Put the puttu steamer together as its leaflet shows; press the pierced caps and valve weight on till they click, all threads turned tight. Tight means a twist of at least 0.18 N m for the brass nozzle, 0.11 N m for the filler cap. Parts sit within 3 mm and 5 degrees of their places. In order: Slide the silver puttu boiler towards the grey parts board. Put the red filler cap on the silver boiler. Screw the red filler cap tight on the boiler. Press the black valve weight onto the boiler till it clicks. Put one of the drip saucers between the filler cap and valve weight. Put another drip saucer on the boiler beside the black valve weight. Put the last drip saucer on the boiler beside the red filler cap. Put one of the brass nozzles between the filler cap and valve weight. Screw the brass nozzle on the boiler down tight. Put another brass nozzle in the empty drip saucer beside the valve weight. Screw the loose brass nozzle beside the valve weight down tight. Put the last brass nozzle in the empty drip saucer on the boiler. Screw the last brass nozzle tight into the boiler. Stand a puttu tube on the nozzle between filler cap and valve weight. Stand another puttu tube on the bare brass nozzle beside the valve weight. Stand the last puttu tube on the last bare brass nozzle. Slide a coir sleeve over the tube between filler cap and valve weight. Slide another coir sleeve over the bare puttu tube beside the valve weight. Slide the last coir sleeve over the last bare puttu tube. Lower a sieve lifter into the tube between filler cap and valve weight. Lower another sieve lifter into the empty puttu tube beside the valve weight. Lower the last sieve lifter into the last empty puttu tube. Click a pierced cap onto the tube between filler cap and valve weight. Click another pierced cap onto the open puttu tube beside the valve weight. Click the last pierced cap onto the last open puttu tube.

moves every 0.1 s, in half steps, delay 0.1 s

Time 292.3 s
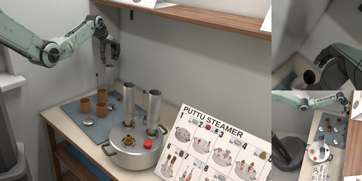C530 R466628565500600499559501581063t520515649i530597650m508597650r487549579e415583462

hold
hold
R500536500
R500568500
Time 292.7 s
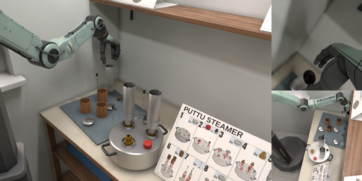C530 R466628565500600500559500581063t520515649i530597650m508597650r487549579e415584461

R498564499
R500542500
R500522500
hold
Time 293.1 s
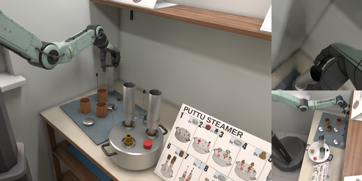C530 R466641565500600500559500581063t520515649i530597650m508597650r487549579e415584460

hold
hold
R500500500500498500500t500502500i500498500m500498500
R500500500500496500500t500505500i500495500m500495500
Rt500509500i500492500m500491500
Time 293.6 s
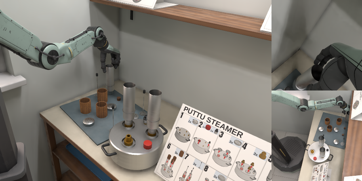C530 R466642565500600500558500581062t520515649i530597650m508596650r487549579e415584460

R498500499500502500500t500511500i500490500m500490500
R498500499500502500500t500503500i500498500m500498500
R500500500500498500500t501512498i500494499m499495498r500500498
R500500500500500500500t502523494i499489497m499490496r500500496
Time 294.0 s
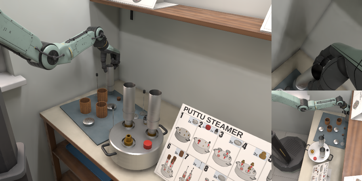C530 R466642565500600500558500581045t520524649i530588650m508588650r487549579e415585460

R500498500t502530492i499485497m499485496
R500486500m500486496r500500497
R500472500t502529492i498483497m500484496r500500497
R500466500r500500497
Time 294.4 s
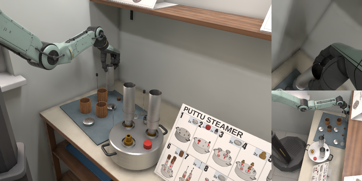C530 R466641565500600500558500581041t520527648i531587650m508587649r487549575e415585460

R500464496500502500500r500501497
R505458480500508500500t502529492i498485496m500486495r500501497
R508450461500514500500t502526493i498487497m500488496r500501497
R512444438500516500500t502524494i499488497m500489496r500501497
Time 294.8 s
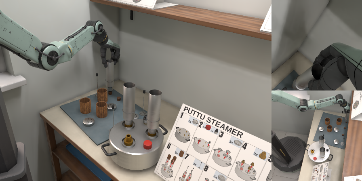C530 R466633564500600500560499580041t520526648i531586650m508586650r487550571e415586459

R516440419500516500500t502522495i499489498m500490497r500501497
R515442405500516500500t502521495
R515446398500514500500i498490498r500501499
R510452390499512502500t502520495m500490497
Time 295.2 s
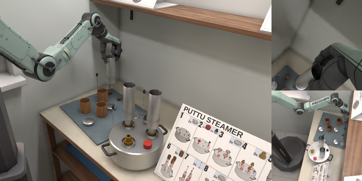C530 R469620547501600502570498572041t520526648i531586650m508586650r487551568e413594450

R506456384497512501500m500491497
R504460380497514501500
R501464376497514501500t501522495i499489497m500490497
R500468375497512501500t502524494i499487497m500489496
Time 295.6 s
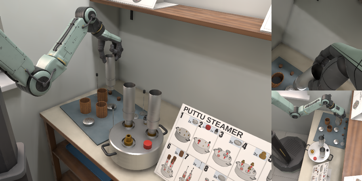C530 R471610522501600503576497564042t520526648i531587650m508586650r487552568e411602437

R497470376497510501500t502526494m500488496
R499472377497510501500t502527493i498487497
R501476376497510501500
R507478375497510501500
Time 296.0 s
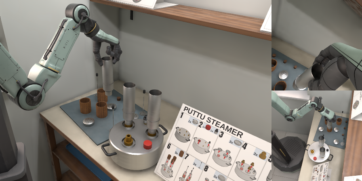C530 R471603495502600504582496558041t520526648i531586650m508586649r487552568e408607424

R516480375497510501500t502526493
R525484376497508501500
R534490379496508500500
R548498384495508501500
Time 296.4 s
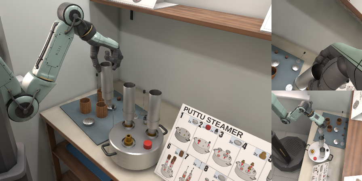C530 R474599468503600504585496552041t520526648i531586650m508586649r487552568e407611413

R563504391496506502500
R573508397496506502500
R579512402496506502500
R569522420497506501500
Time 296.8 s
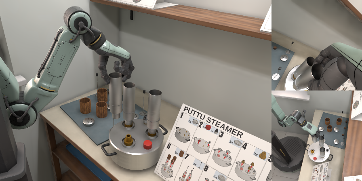C530 R487599443501600502588498548041t520526648i531586650m508586649r487552568e412611405

R549532443497504501500
R527528469497502501500
R509512489
hold
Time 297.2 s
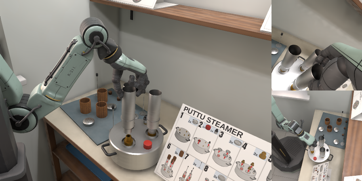C530 R498605430499600501589500546041t520526648i531586650m508586649r487552568e415610400

hold
hold
hold
R501504498
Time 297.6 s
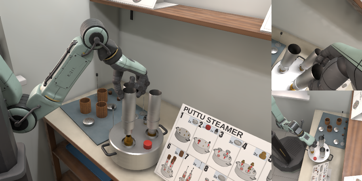C530 R498606430500600500589500545041t520526648i531586650m508586649r487552568e415610400

R500510496501500498500
R499514497
R498516499
R500518500
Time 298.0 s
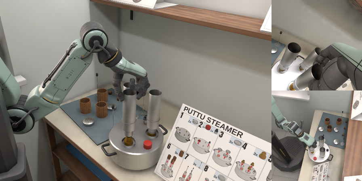C530 R499608429501600500589499545041t520526648i531586650m508586649r487552568e413611400

R500518500
R500518500
R500518500
R498518499
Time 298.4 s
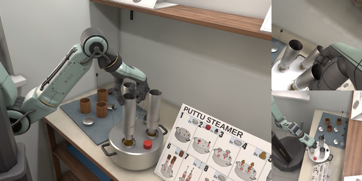C530 R499612429501600500589499546041t520526648i531586650m508586649r487552568e410612399

R498516499
R500510500
hold
hold
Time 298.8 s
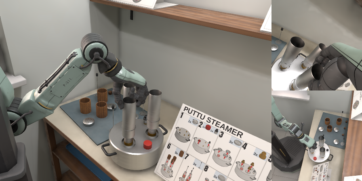C530 R499615429501600500589499545041t520526648i531586650m508586649r487552568e408612399

R500502500t502520496i499490498m500491498
R500502500500498500500t500507499i500496499m500497499
Rt500499500i500501500m500501500
R500500500500502500500
R500490500i499501500m500501500
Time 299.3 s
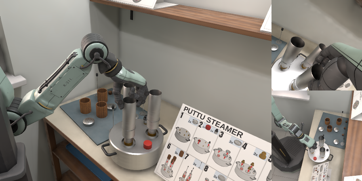C530 R499615429501600500589499546043t520525649i531587650m508587650r487552568e408612399

R500478500t500499500i500501500m500501500
R500466500t500498500i500503500m500503500
R498462499t500493500i500507500m500507500r500499503
R500476500t500491500i500508500m500508500r500499506
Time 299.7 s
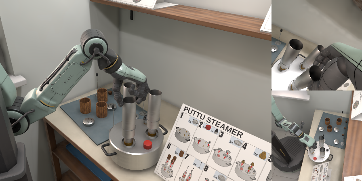C530 R499612429501600500589499545046t520523649i531589650m508588650r487552568e411611399

R500494500t500494500i500505500r500499506
Ri500502500r500499507
Rr500499506
hold
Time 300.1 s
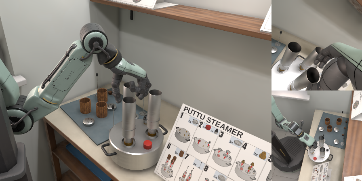C530 R498608429501600500589499545062t519516649i531596650m508597650r487550574e413611400

Rt500497501i500505501m500502500r500499503
Rt500489502i499514502m499509501r500497516
Rt500479500i497519501m498519501r498511546
Rt500476498i497523498m497524500r497545563
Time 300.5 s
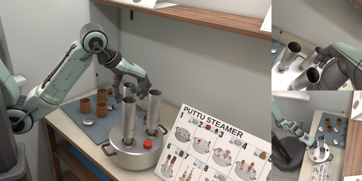C530 R498608429501600500589499545070t519512650i531602651m508599650r487548582e413611400

Rt500482497m498520499r496574549
Rr499566521
Rr501532503
Rt500499500r501514498
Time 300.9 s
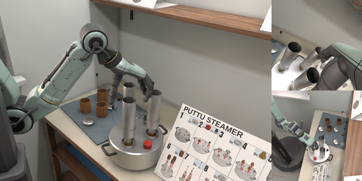C530 R498608429501600500589499545115t519488647i528625649m506624650r483613647e413611400

hold
R497496505t500507501i499498500m500498500r500501499
R489480531500498500500t500511501i499495501m500495500r500494500
R480466560t500512501i500492501m500491500r500490500
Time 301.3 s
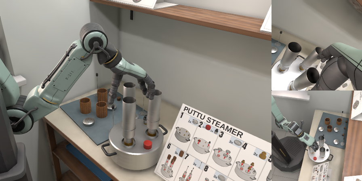C530 R498608429501600500589499545115t519488648i528624649m506625650r484625645e413611400

R467474590500498500500t500510500i500491500m500489500r500489500
R460492611500496500500t500510500i500490500m500489500r500489500
R456500618500494500500t500510500i500490500m500489500r500489500
R456500618500494500500t500506500i500490500m500489500r500489500
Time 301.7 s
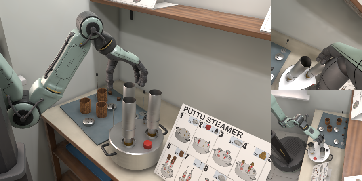C530 R492603448501600500588499547091t519503649i527613650m506613650r484612645e414610407

R457500616502494501500i501500500m499500500r500496500
R459500617502494501500t500510500i500497500m500499500r500498500
R458500619502494501500t500501500i500499500m500498500r500499500
R456500618502494501500t500501500i500496500m500495500r500498500
